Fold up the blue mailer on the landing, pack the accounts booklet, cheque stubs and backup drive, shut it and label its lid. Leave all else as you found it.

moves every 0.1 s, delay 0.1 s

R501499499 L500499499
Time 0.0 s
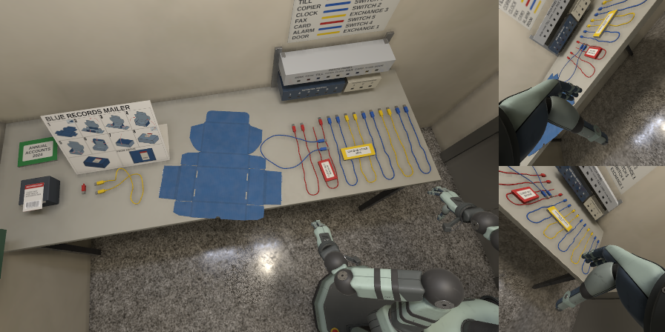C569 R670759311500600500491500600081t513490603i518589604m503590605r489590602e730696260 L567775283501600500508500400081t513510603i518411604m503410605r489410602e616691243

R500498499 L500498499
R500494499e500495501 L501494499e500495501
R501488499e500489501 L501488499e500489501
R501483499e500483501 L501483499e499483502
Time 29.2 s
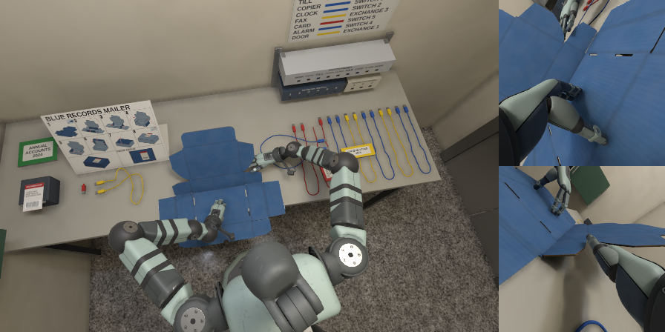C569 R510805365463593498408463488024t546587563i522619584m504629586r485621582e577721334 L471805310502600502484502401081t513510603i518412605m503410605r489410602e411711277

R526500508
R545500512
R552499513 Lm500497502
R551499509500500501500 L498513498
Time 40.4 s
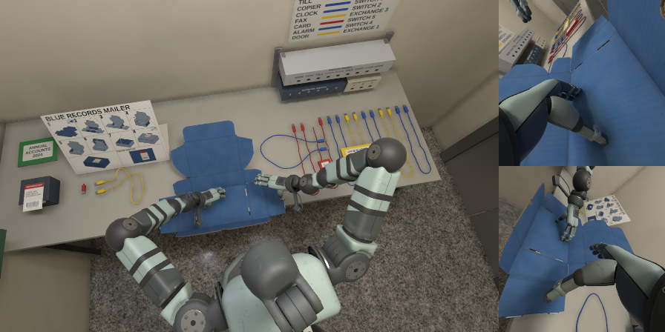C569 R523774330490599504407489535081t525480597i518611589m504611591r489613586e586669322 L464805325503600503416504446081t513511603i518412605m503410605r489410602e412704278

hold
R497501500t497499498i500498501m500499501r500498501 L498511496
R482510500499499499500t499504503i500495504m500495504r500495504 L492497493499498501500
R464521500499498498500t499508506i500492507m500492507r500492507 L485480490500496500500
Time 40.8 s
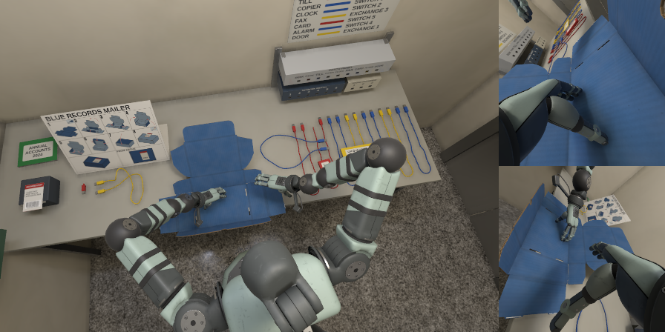C569 R522774330490599504407489535081t513469590i518610590m504610591r490611588e586669322 L463805325503600503416505446081t513510603i518412605m503410605r489410602e412704277

R453525498500497497500t500510508i500490508m500490508r500490508 L476468489501494499500t502497501m500501500
R451524495500497498500t500509506i500489508m500489508r500489508 L469465485500493499500t500506499m500499499
R453524494500498499500t500506504i500489507m500489507r500489507 L467466482499492500500t499508498e481477463
R455524496500498498500t500504502i500491505m500494503r500494503 L468467483500491500500t499507498m500499499
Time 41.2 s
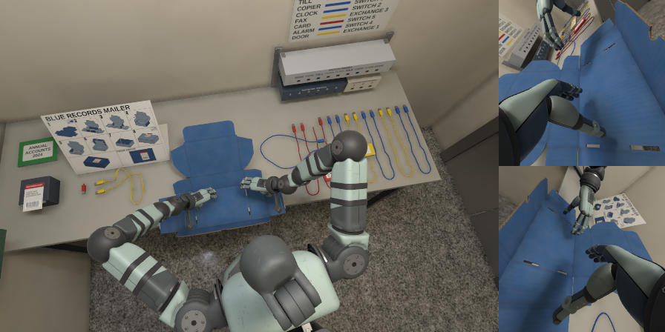C569 R504785331494600503405494532081t513479597i518599598m504600600r490600596e564677329 L453794321503600503421505439079t514503605i518412605m503411606r489410602e405694267

R455524498499497498500t500505503m499494503r500494503 L469468485500491500500
R455525498499497499500t500506503i500496502m499496502r500496502 L468468486499491500500
R461525498500498499500t500505503i500499501m499500500 L467469486499491500500
R469522498500499499500t500504500i499494502m500496501 L469470486499492500500
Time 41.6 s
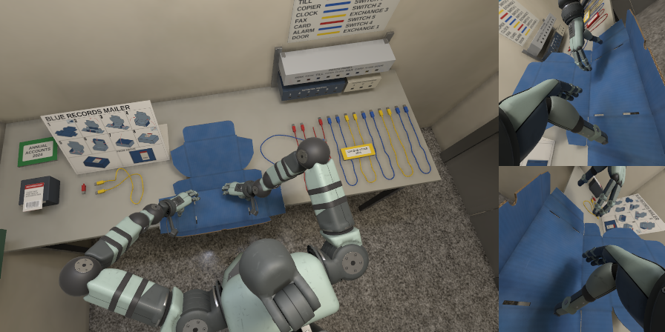C569 R484796330497600501404497528081t513485601i518591603m503591604r490592601e543687329 L439780314503600504430505429081t513510604i518412605m503411605r489410602e398686247

R483518498t500499499i500499500m500499500 L482480491
R496514499t500503501i500499500m501500500 L496493496
R502508501t500517505i500493503m500496501 L502499500499499501500
Rt500502502i500501500m500500501
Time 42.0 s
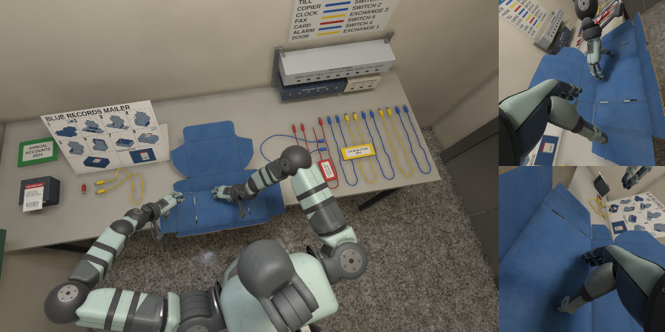C569 R474804329498600501404498527081t513488602i518588604m503590605r490590602e534696328 L429771310503600503435505424081t513510603i518412605m503411605r489410602e397683236

hold
Rt500493498
hold
R502500499
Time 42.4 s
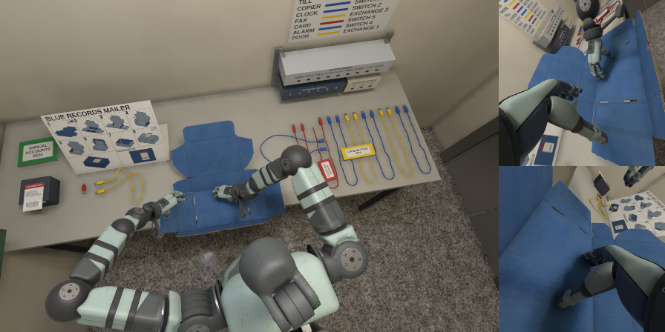C569 R475805330498600501404498527081t512491604i518588604m503590606r490590602e534696328 L430771310503600503436504423081t513510603i518412605m503411605r489410602e397682236

hold
L502499500
hold
hold
